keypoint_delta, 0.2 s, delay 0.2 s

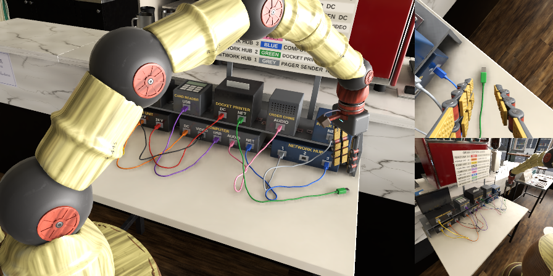R 418 563 845, 17 98 6, 34 0 -94, 36. Base. Camera 682, 2 51 86, 100 -3 0

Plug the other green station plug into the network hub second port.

R498550501508500499501500497 B500500500
